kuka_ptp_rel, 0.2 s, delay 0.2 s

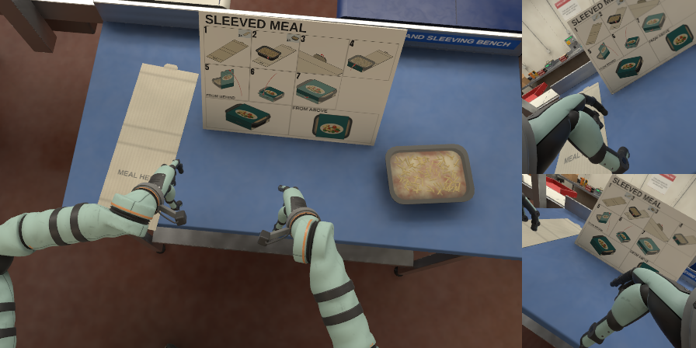R joints 102 41 -70 65 -109 68 -163, 677 -23 989, -13 28 -95, 95 31 -4, 60, tips 13 -11 103, 13 88 104, 5 36 63. L joints 87 62 -56 100 87 -99 117, 629 193 981, 11 -24 -96, -90 -43 0, 41, tips 13 -3 98, 13 -76 98, 5 -37 62. Torso joints 169. Base. Camera 461 -76 1963, 26 12 -96, 43 -90 1

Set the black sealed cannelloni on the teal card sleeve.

R: PTP_REL {A1 0.08, A2 -0.04, A3 -0.05, A4 0.11, A5 -0.11, A6 0.04, A7 0.18}
R: GRIP(60.2)
L: PTP_REL {A1 -0.09, A2 0.19, A3 0.07, A4 0.16, A5 0.02, A6 0.08, A7 -0.03}
L: GRIP(40.5)
SET_base({forward 20.7, left -38.2, turn_left 0.36})
